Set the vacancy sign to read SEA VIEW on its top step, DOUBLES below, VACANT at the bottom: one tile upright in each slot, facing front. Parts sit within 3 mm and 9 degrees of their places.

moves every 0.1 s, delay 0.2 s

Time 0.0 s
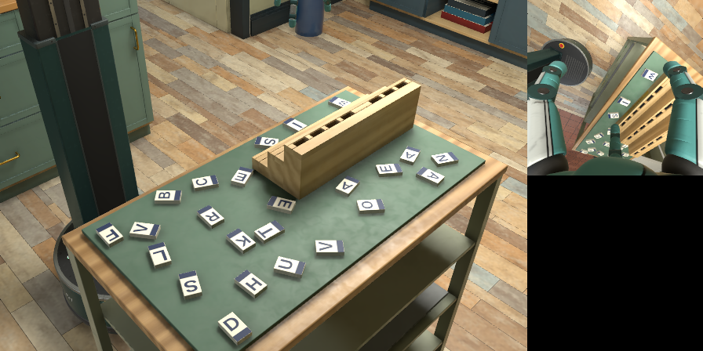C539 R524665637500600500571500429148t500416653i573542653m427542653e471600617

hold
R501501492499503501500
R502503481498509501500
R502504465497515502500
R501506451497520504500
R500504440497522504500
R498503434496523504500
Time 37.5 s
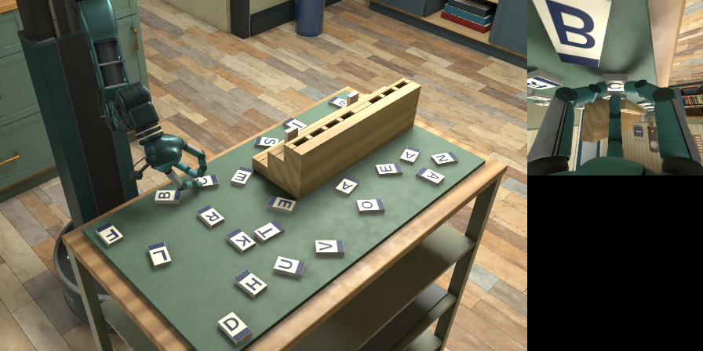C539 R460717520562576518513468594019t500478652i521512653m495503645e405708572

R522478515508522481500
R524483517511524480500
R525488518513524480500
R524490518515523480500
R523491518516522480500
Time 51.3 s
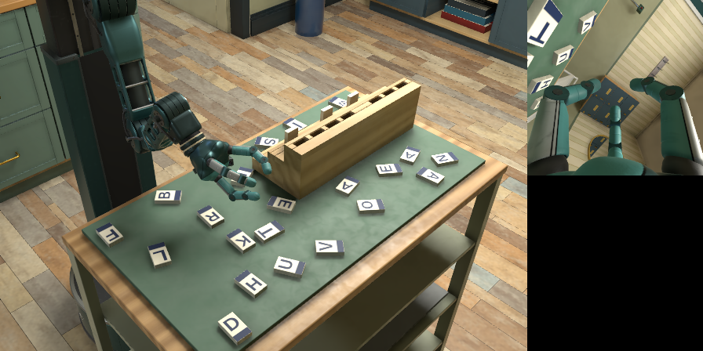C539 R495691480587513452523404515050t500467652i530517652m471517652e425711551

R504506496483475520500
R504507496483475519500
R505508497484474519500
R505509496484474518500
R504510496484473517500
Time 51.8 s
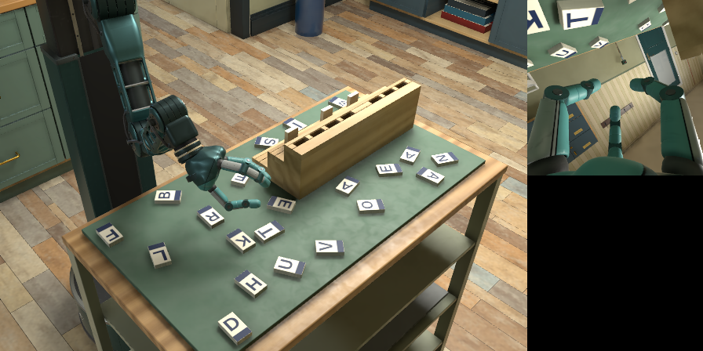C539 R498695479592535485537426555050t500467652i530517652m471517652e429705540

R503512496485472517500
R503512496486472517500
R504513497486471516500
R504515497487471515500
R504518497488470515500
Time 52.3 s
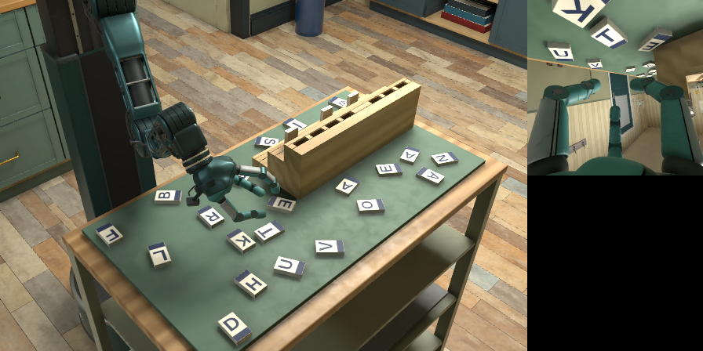C539 R499701477577562515519454587050t500467652i530517652m471517652e435696530

R503524498490471514500
R501530498492475512500
R500532499496484508500
R500528500
R500518501
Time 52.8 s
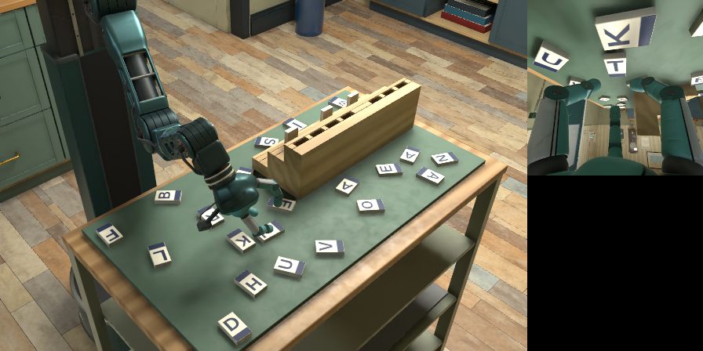C539 R500714476548581534482471594050t500467652i530517652m471517652e440690525

hold
R500500500499500500500
hold
hold
R499499500t500503500i498499500m502499500
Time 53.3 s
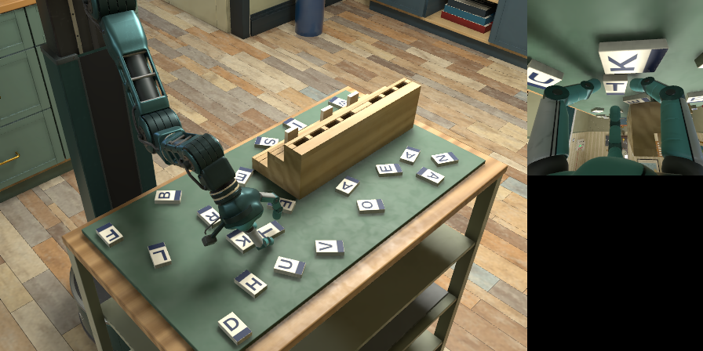C539 R500720477546582535480472594050t500467652i530517652m471517652e439691527

Rt500508500i493496500m507496500
Rt500512500i490494500m510494500
Rt500512500i490494500m510494500
Rt500505500i493496500
Rt500508497i489494496m510494496
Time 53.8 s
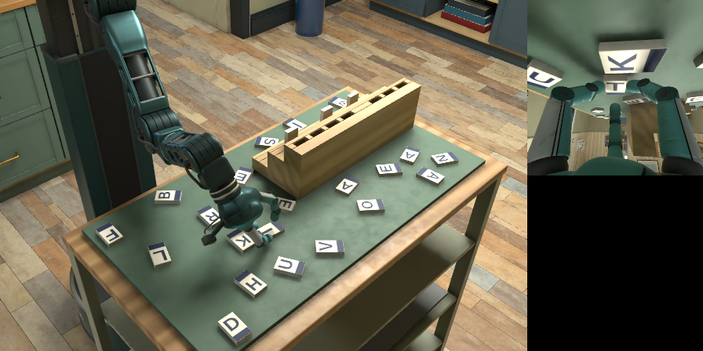C539 R500720477546582535480472594031t500477652i522513653m479512652e439691527

Rt500516492i479488488m519489489
Rt500518491i477487486m519489488
R500499500t500513494i483490491m507496496
R500489501t500516493i480488489m501499500
R501478501500502499500t500511495i485491492m493504505
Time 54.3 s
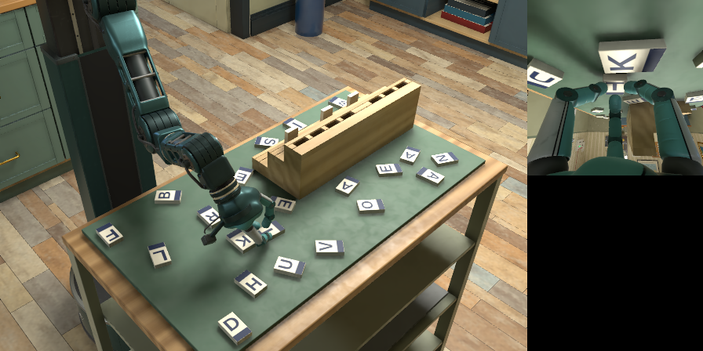C539 R500720477545582535480471594015t500478653i521512653m499500642e439691526

R503470504499508494500
R504469510498515488500
R504471516499522484500t500513494i484491491m500500499
R505474519502526481500t500516492i481489489m504497496
R504476521505527479500t500519491i478487487m508496495
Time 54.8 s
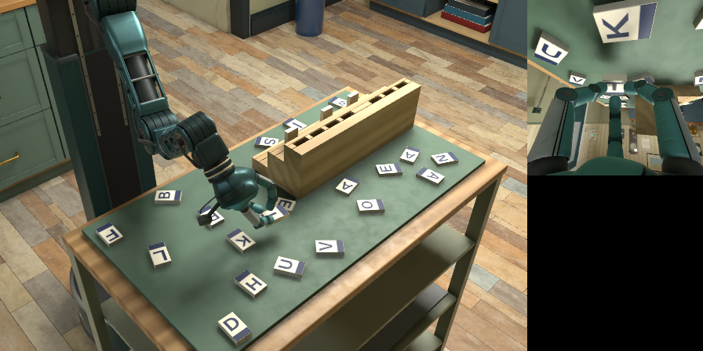C539 R501706480562575522495475597020t500477653i521512653m493504647e437696531

R504478521507526478500t500521489i474485484m509495494
R503480522509524477500t500523487i472484481m509495494
R502481523511523476500t500526486i469482479m508495494
R502482524512522476500t500523488i472484482m502499499
R502483525513521475500t500517492i479488488m493504506
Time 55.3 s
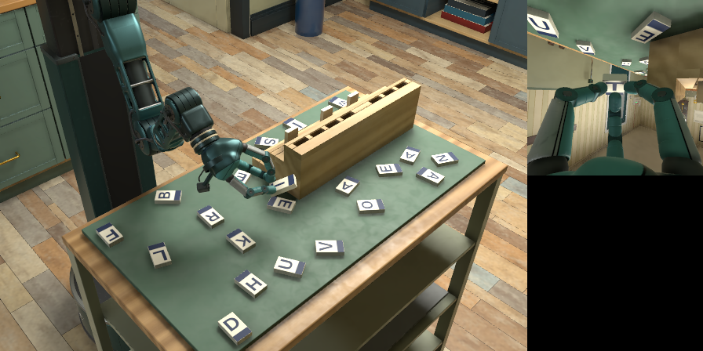C539 R504694490590543494526458587018t500478652i521512653m504498639e430708548

R502484525514519475500t500512495i485491492m486508510
R501485526515517474500t500513494i484491491m489506507
R501486526516515474500t500512495i485492492
R501487526517514474500
R501488526518512474500
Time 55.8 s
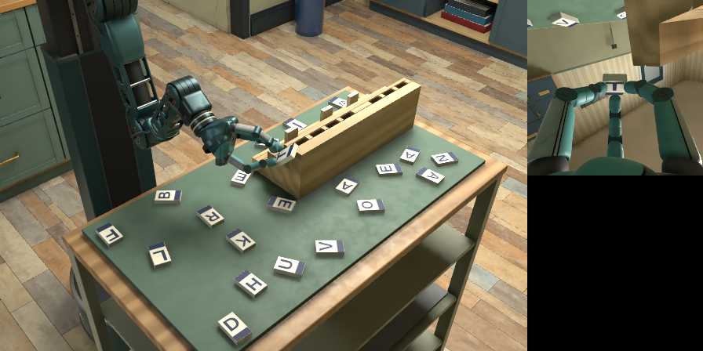C539 R504684503595506468526426562019t500478652i521512653m494504646e422715566

R501490527519510475500
R501491527519508475500
R501491527519507475500
R501493527520506475500
R501494527521505476500
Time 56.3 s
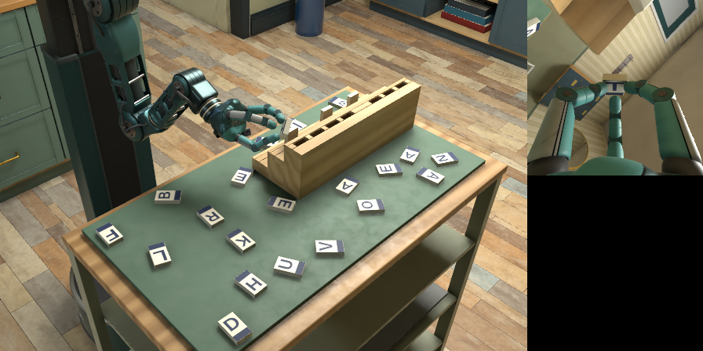C539 R504678516584480449496405531020t500478652i521512653m493504646e414717577

R501495527522504476500
R501496527523503476500
R502499526525502476500
R502500526526501477500
R502502525527500478500t500513494i483490491m502499498
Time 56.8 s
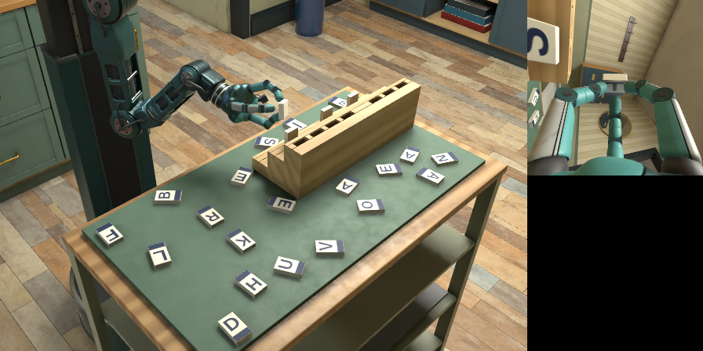C539 R505676530568472433457410494020t500478652i521512653m493504646e407718580

R502504524527499479500t500516493i480489489m505497497
R502506523528499480500t500518491i477487487m507496495
R502507522529499481500t500521489i474485484m508495494
R502508520530499482500t500523488i471484482m508495494
R503510519531499483500t500525486i469482479m508496494
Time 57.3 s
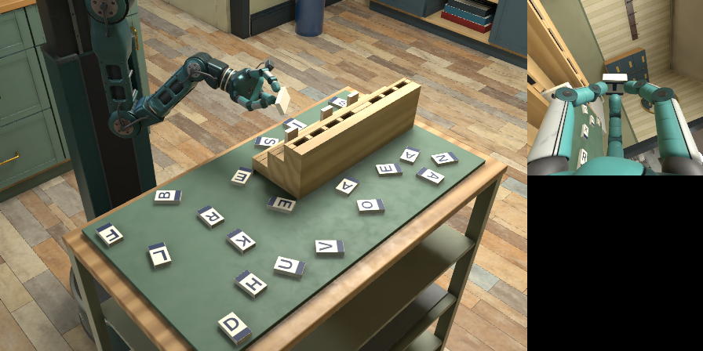C539 R505678542560485422429445456015t500478652i521512653m499500642e406718580

R503513517532500485500m505497497
R502515514532501487500m502499499
R502517511532501489500m500500501
R502519509533502490500
R501521507534503491500t500520490i475486485m494504505
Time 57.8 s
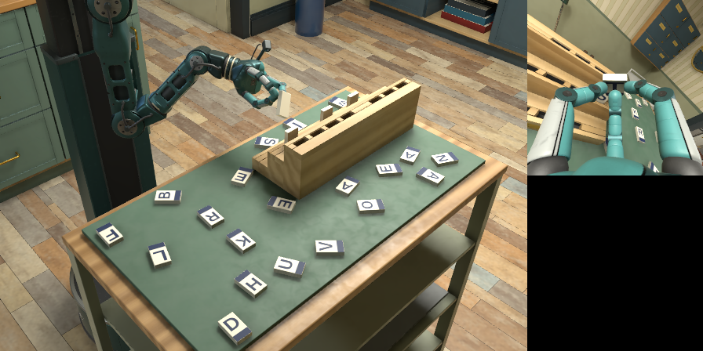C539 R506686551559516421421495439019t500478652i521512653m506496637e407718580

R501523506533504492500t500514494i482490491m488507508
R501524503532505494500t500512495i485491492m487508508
R501526500529506496500
R501526499520505498500m496502502
R501524499511503500500
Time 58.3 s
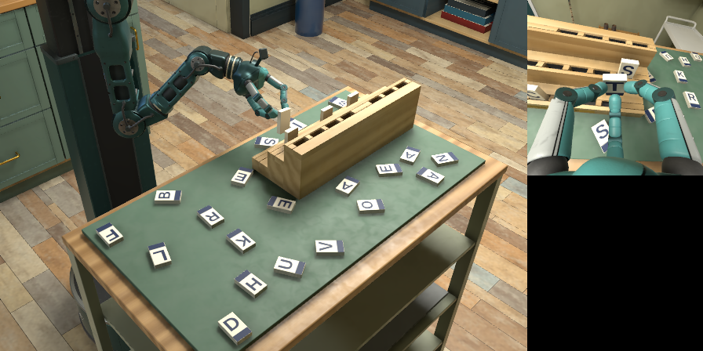C539 R507699553558551436418537456019t500478652i521512653m494504646e408718580

R500515499505501500500
hold
hold
hold
R500501500499500501500
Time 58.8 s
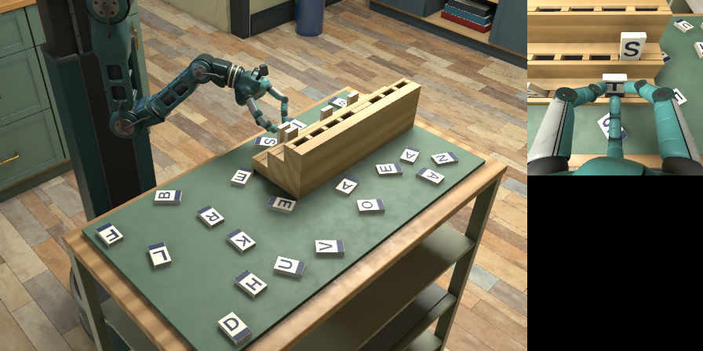C539 R507706553556557440417541462020t500478652i521512653m493504646e406718580

R500503500
R500505501500499501500
R500506501
R499508500
R499509500
R499509500
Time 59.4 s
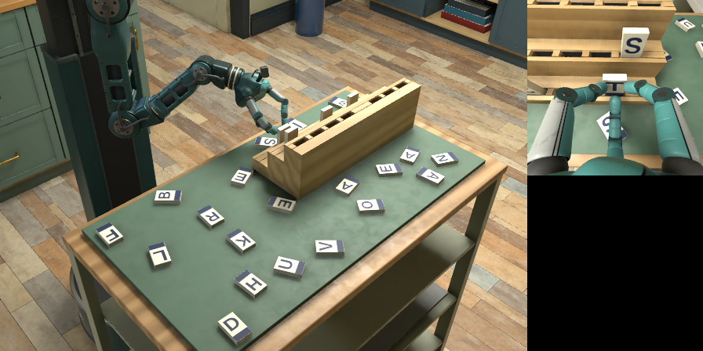C539 R507708553556558440417540461020t500478652i521512653m493504646e404717580

R500507501
R500504500
R500501500
hold
hold
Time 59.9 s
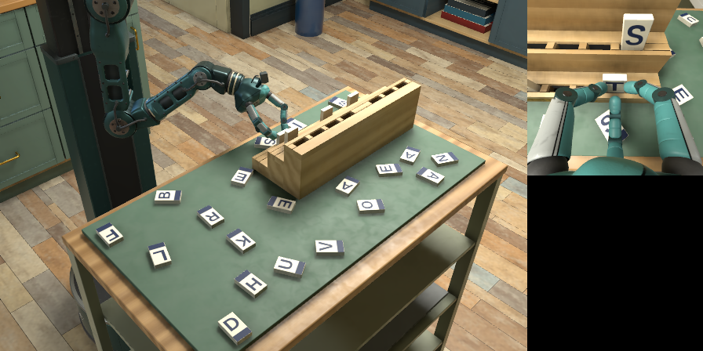C539 R507711553556557440417540461020t500478652i521512653m493504646e402717580

Rt500510496i487492494m499501501
Rt500502498i495497497m491505504
Rt500492499i505503499m482511505
Rt500489500i508505500m480512505
Rt500488501i510506501
Rt500494501i506503501
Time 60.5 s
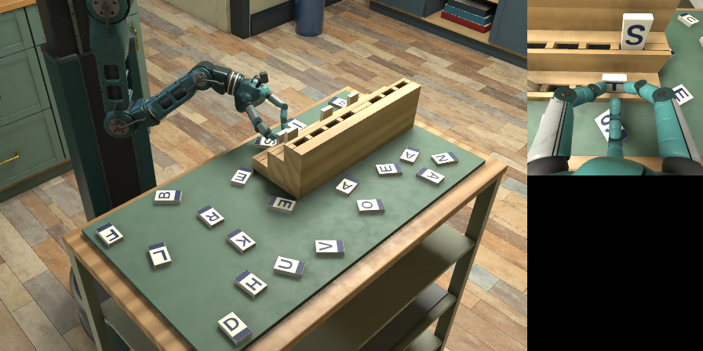C539 R507712554556558440417540461031t500474652i522512651m482510650e402717580

hold
Rt500501500
hold
hold
R500500501
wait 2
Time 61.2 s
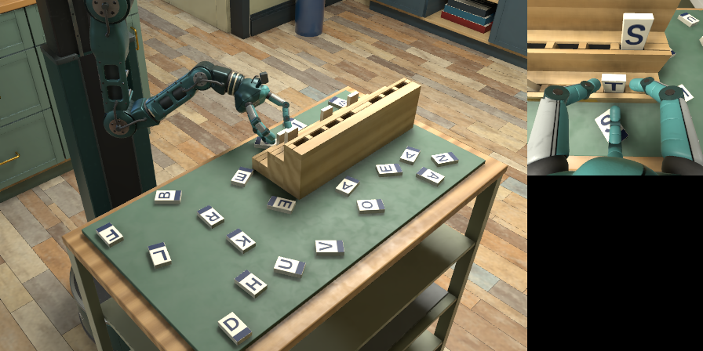C539 R507712554556558440417540461050t500466653i529517652m471517652e402717580

hold
R493492506499500500500
R487484509497501500500
R483475495491506501500
R482472475486512504500
R480478456488518508500
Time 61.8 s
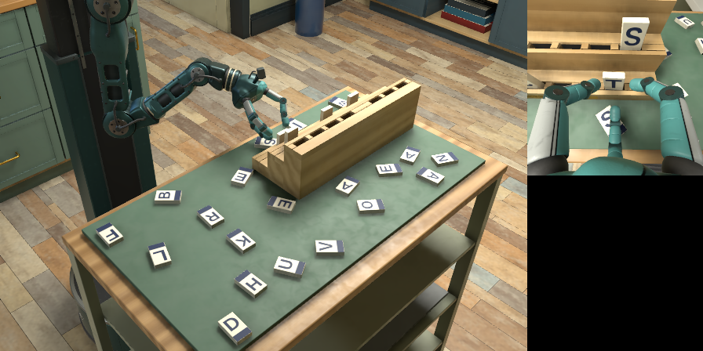C539 R503707556555556438417539461050t500466653i529517652m471517652e402717579

R478487445493522510500
R475495440501524510500
R474499441508524508500
R474502442513522506500
R474504445515520505500
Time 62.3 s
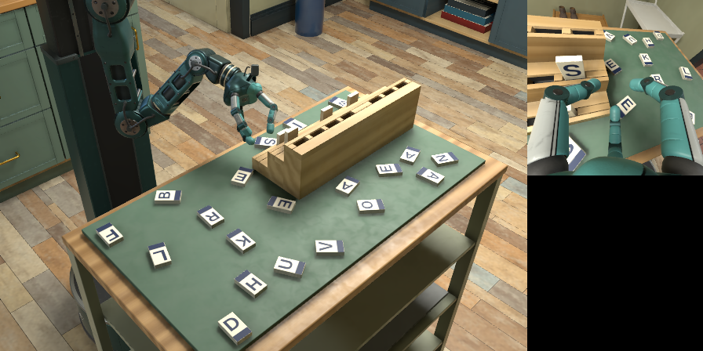C539 R491699530522553418403522488050t500466653i529517652m471517652e415717579

R475506446516517504500
R476507449517515503500
R475508449518513503500
R475509449520511504500
R474509448522508505500
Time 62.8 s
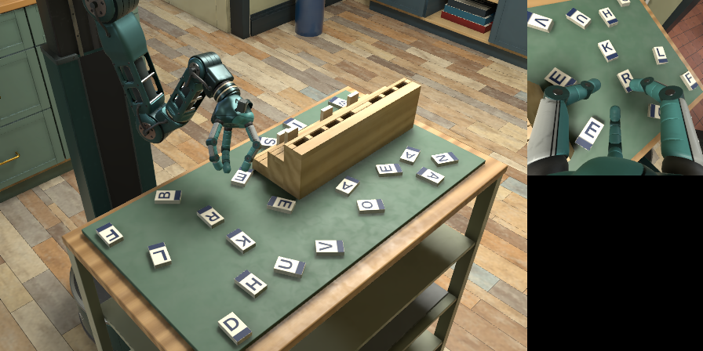C539 R477703503493575435404512524050t500466653i529517652m471517652e432713564

R473509447524506505500
R472509449526503505500
R473508453527500504500
R475506461525498503500
R478505468523497501500
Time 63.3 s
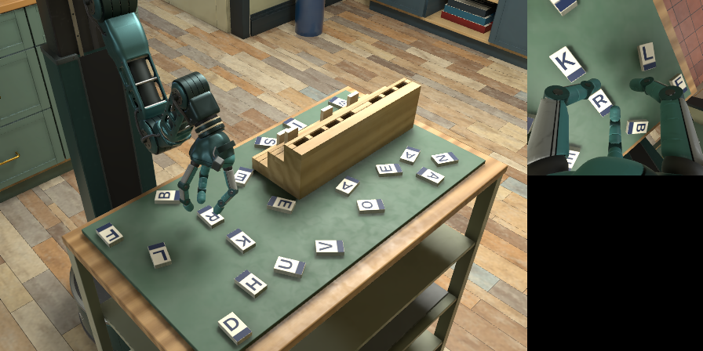C539 R463708477479594473407489535050t500466653i529517652m471517652e435699534

R480504473522496500500
R482503477520495499500
R484503482519495498500
R485503485518496497500
R485504488516496497500
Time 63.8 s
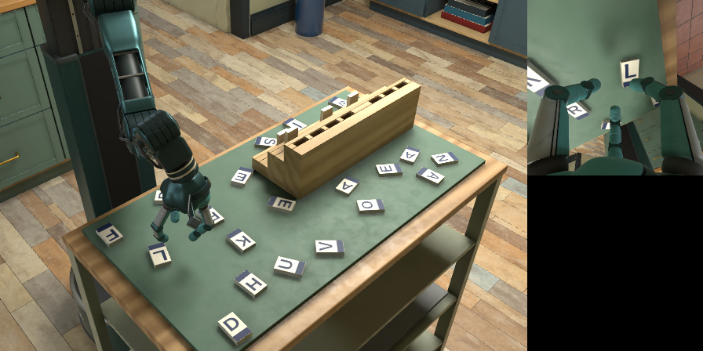C539 R453710463477597511405476521050t500466653i529517652m471517652e430681513

R486505491514497496500
R487508494513497495500
R489512496511498495500
R493519499
R498524501502500499500
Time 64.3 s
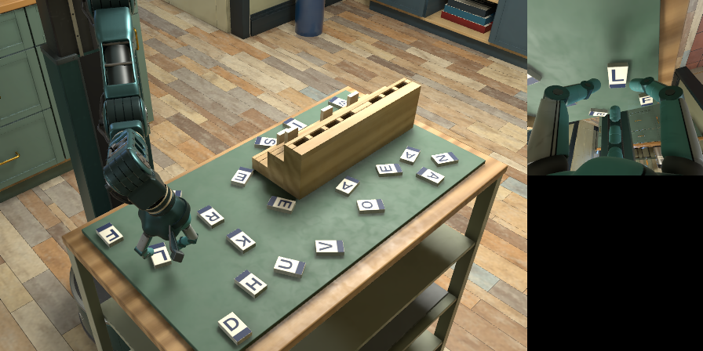C539 R446713458482592536403478509050t500466653i529517652m471517652e425664502

R500518501
hold
hold
hold
R500499501t500503500i498499500m502499500
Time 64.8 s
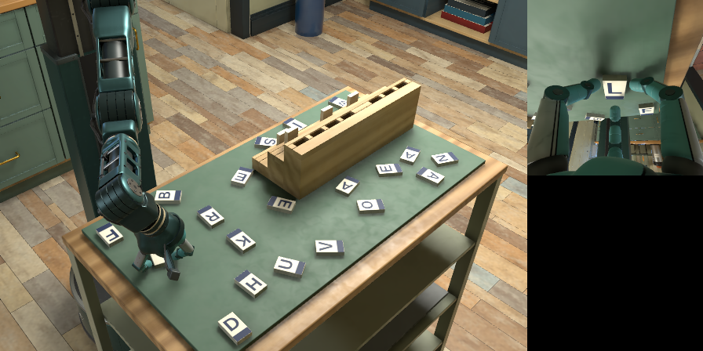C539 R445720458484591539403479508050t500466653i529517652m471517652e424663502

R501499501499500500500t500509500i493496500m507496500
Rt500512500i490494500m510494500
Rt500512500i490494500m510494500
Rt500506500i491495500m509495500
Rt500505500i499499500m505497500
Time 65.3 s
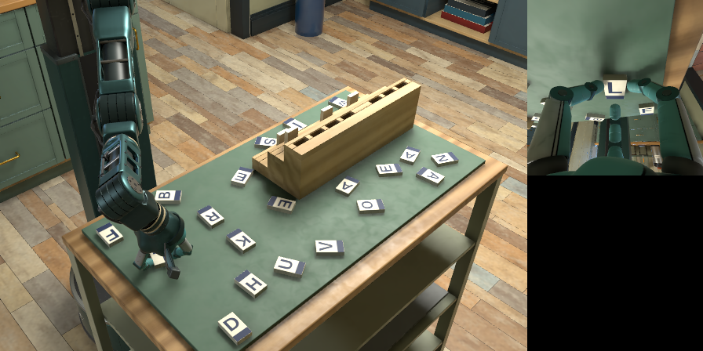C539 R445720458484591538403479508034t500476653i523513653m478513653e424665502

Rt500506498i493496497m505497498
Rt500515493i481489490m514492491
R500499500t500521488i473484483m521488485
R500489500t500520490i474485485m516491489
R503478500499500501500t500519490i475486485m507496496
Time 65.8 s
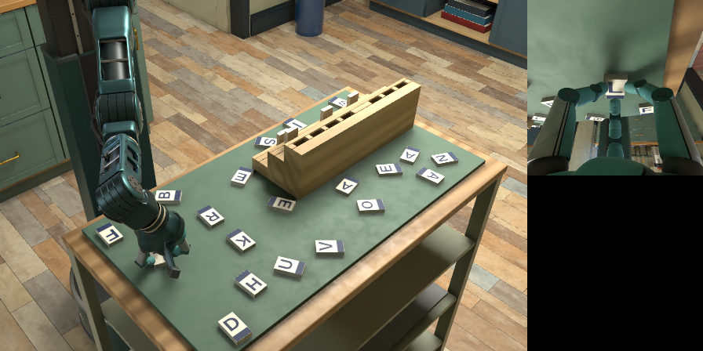C539 R445720458484591538403479508021t500479653i522512654m491505648e424665502

R514471501495500502500m500500501
R525472504490500503500t500514494i481489490m492504506
R533476507486501502500t500512495i484491492m491505507
R535480510484501502500t500510496i486492493m490506506
R537482515482500500500
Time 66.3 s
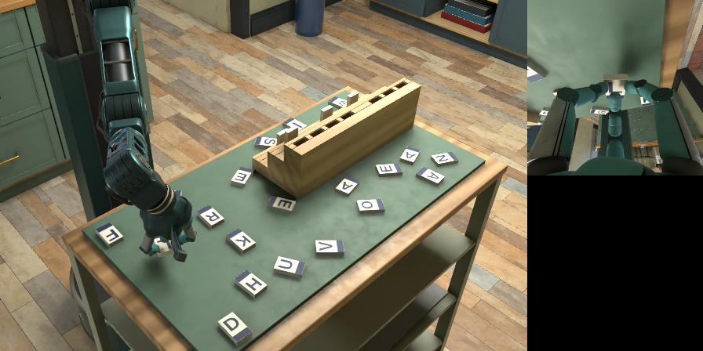C539 R452708459481594529403478510015t500479653i522513654m499501643e430670506

R538481519480500499500m498501500
R539480524479499497500t500512495i484491492m502499499
R540478529478497496500t500513494m503498498
R541477536476495494500t500514494i481489491m504498498
R542475541476495492500t500516493i479488489m505497497
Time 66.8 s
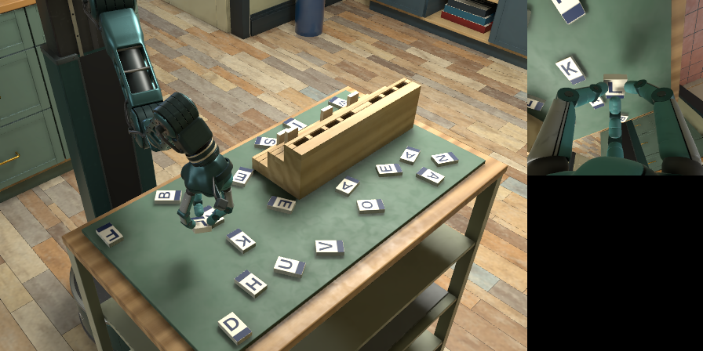C539 R471699467484599495403485517020t500479653i522512654m493504647e442683520

R541474546476494490500t500518491i477487487m506497496
R540474548477494488500t500519491i475486486m506497496
R538475551479494486500t500520490i475485485
R536476552480493485500t500519490m502499499
R533479554482493484500t500519491i476486486m500500501
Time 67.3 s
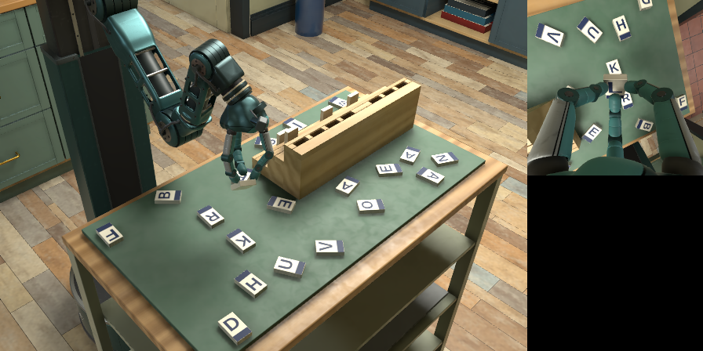C539 R493685489503588453401508509014t500479653i522512654m500500643e451695542

R531482556485493483500t500517492i478487488m497502502
R530486557487492483500t500518491i476486486m499501501
R530490558488491484500i477487487
R529498559490490486500
R528505560491490488500
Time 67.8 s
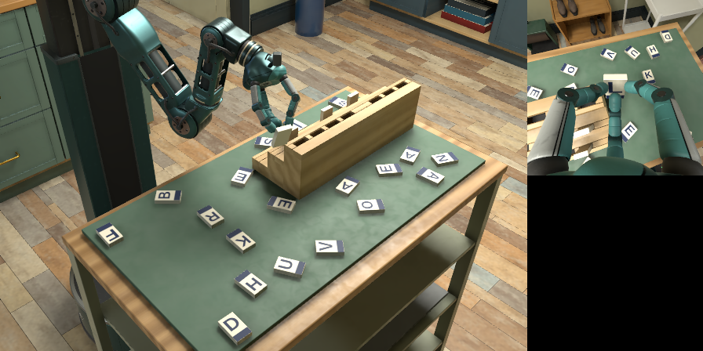C539 R510675518534566433408537489015t500479653i522513654m499501643e450706566

R528513559492489490500
R528520556491489493500
R527529548491490496500
R525535538491491499500
R517535523494494501500
